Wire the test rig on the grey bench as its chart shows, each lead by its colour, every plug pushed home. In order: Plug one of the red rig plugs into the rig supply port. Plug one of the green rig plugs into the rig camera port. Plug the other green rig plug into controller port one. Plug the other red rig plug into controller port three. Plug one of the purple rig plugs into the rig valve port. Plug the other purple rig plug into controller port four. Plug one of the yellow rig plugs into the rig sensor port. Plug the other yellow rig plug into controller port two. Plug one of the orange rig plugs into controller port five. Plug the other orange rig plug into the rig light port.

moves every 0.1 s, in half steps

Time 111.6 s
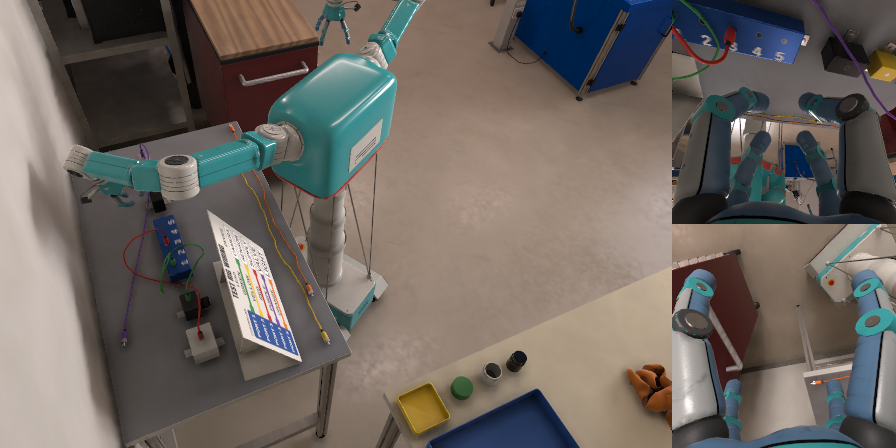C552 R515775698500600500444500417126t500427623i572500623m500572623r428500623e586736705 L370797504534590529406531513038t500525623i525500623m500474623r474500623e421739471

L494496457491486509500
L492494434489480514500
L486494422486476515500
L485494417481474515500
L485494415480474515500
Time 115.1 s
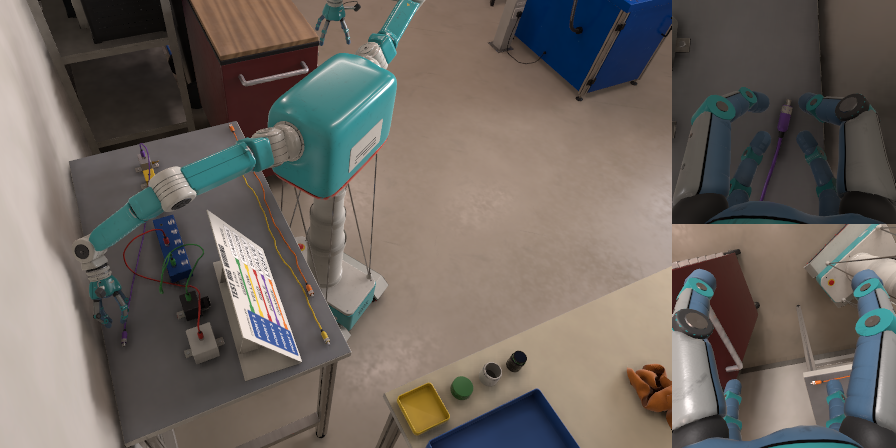C552 R515775698500600500444500417126t500427623i572500623m500572623r428500623e586736705 L371831418528575440458453422038t500525623i525500623m500474623r474500623e413754474

L500496500
hold
hold
L502510496498508499500
L503524493498516499500
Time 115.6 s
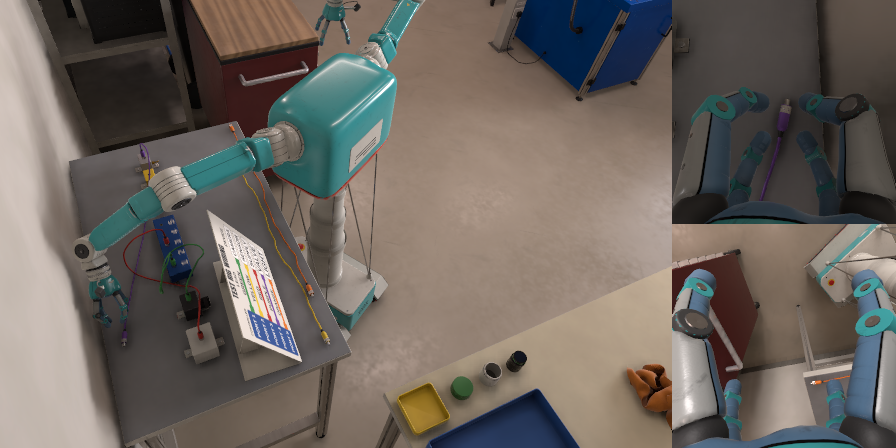C552 R515775698500600500444500417126t500427623i572500623m500572623r428500623e586736705 L371832418527574439456453423038t500525623i525500623m500474623r474500623e413754474

L507536490500522500500
L508542488502522501500
L508548488500520500500
L503548493500516500500
L502538496500510500500
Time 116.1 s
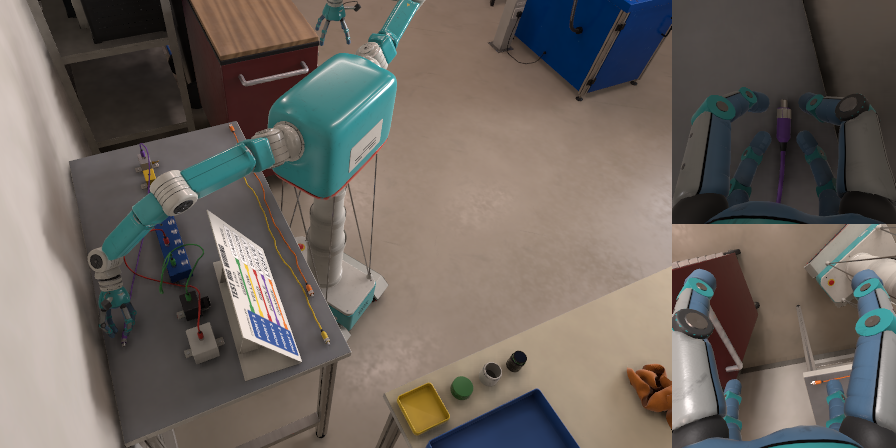C552 R515775698500600500444500417126t500427623i572500623m500572623r428500623e586736705 L372843415516574435443453433038t500525623i525500623m500474623r474500623e414757473

L501522498
L501508498
hold
hold
hold
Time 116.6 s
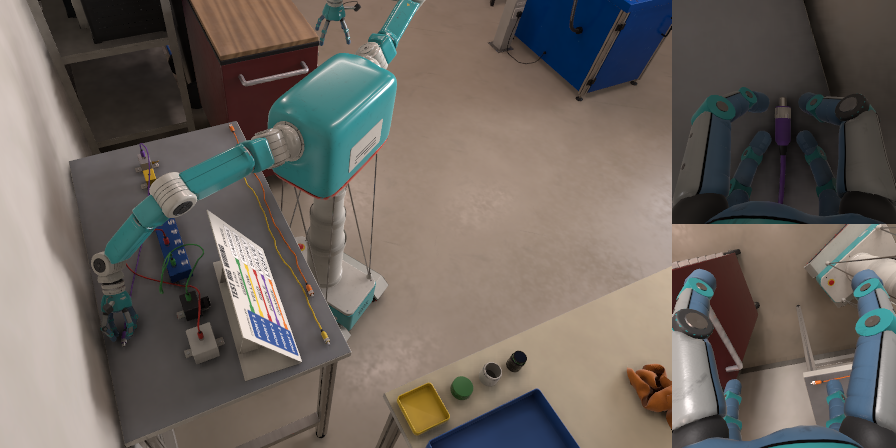C552 R515775698500600500444500417126t500427623i572500623m500572623r428500623e586736705 L372847415515574434442453434038t500525623i525500623m500474623r474500623e413759473

L502506501t500495500i495500500m500505500r506500500
L501514503501502503500
L499512502t500495500i495500500m500505500r506500500
L500506500t500495500i495500500m500505500r506500500
Lt500495500i495500500m500504500r506500500
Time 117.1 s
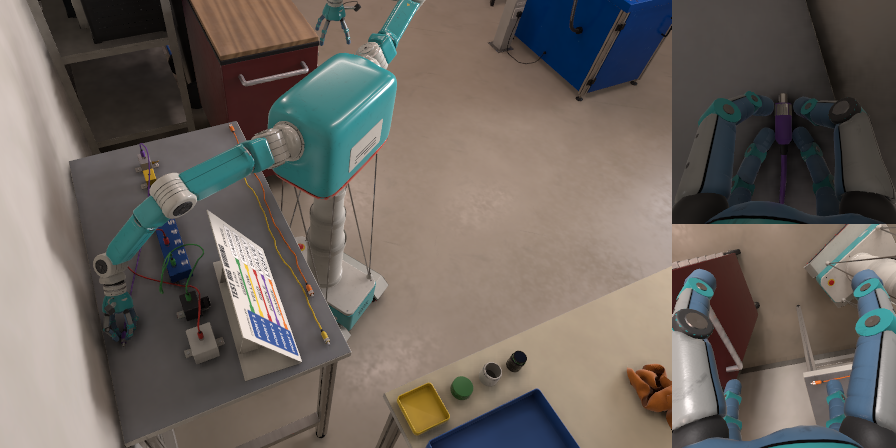C552 R515775698500600500444500417126t500427623i572500623m500572623r428500623e586736705 L372849415513574434442452434026t500519623i520500623m500480623r481500623e413761474

L501502498t500495500i495500500m500504501r506500500
L501502498t500495500i494500500m500499501r500500499
Lt500495500i494500500m500498500
Lt500495500i494500500
Lt500495500i494500500
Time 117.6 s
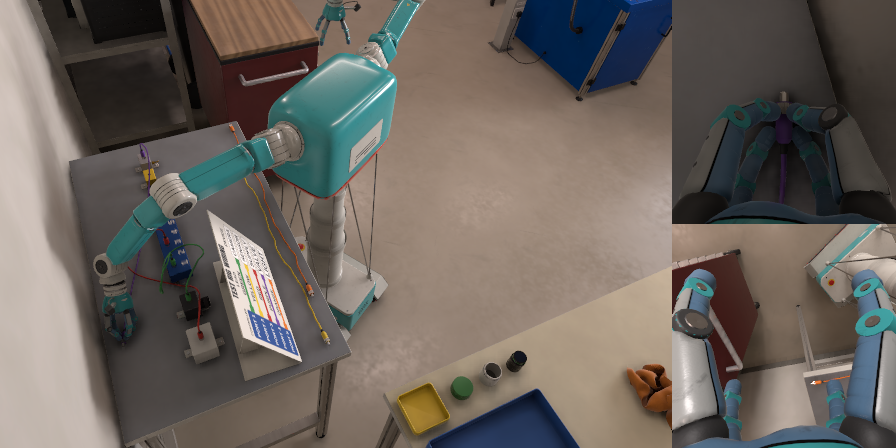C552 R515775698500600500444500417126t500427623i572500623m500572623r428500623e586736705 L372849415513574435442452434017t500512623i512500624m500482623r482500623e412761474

Lt500495499i494500499
Lt500494500i494500500
Lt500495500i494500500
Lt500494496i490500494m500508497r509500496
Lt500491493i484500489m500514493r515500493
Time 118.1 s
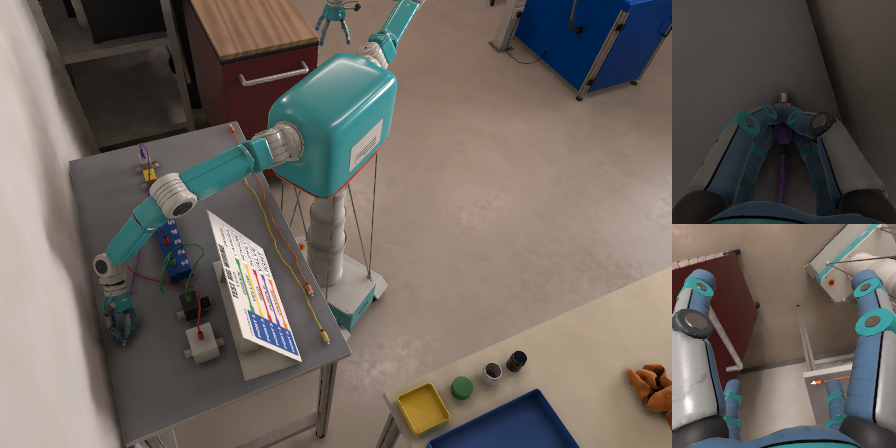C552 R515775698500600500444500417126t500427623i572500623m500572623r428500623e586736705 L372849415513574434442452434012t500507624i508500625m500481623r482500623e412761474

Lt500495496i491500494m500508497r508500497
Li491500494
Lt500495497i489500494m500508497r509500496
L500494500t500494496i488500493m500509496r510500495
L500486500t500493495i487500492m500511495r512500494
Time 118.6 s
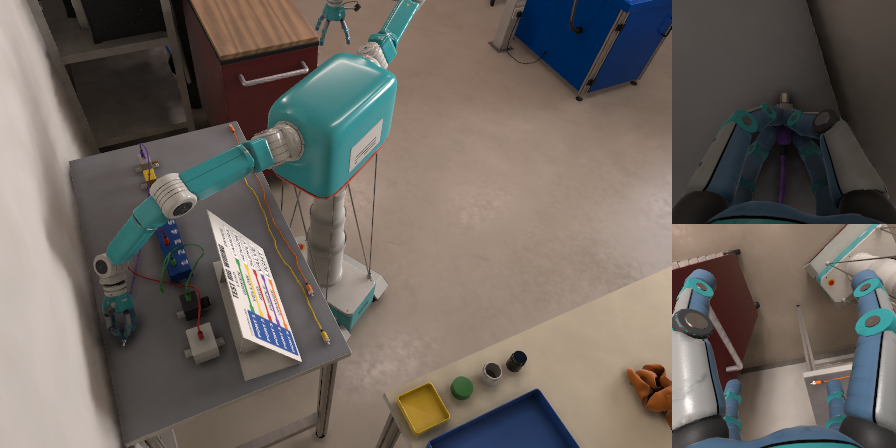C552 R515775698500600500444500417126t500427623i572500623m500572623r428500623e586736705 L372849415513574434442452434010t500506622i507500623m500483622r483500622e413760474

L500474500t500492495i486500491m500512494r513500494
L500466500i485500491m500513494r514500494
L501468498t500491495i484500490m500514493r515500493
L500478500t500490494i483500489m500515492r516500492
L501488498i482500488m500516491r517500491
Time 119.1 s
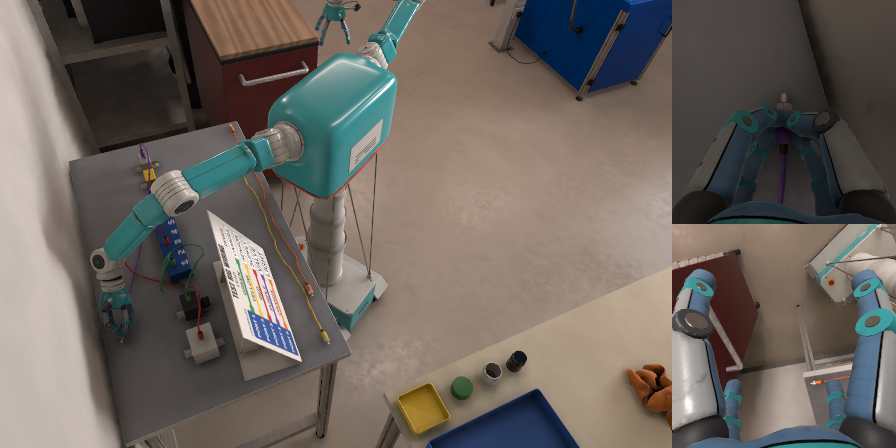C552 R515775698500600500444500417126t500427623i572500623m500572623r428500623e586736705 L372843415513574435442452434008t500505621i506500622m500484622r484500622e415756472

Lt500489493i481500487m500517491r518500490
Li480500486m500518490r519500489
Lt500488492i479500485m500519489r520500488
Lt500487491i478500483m500520488r521500487
Lt500486491i477500483m500522488r522500487
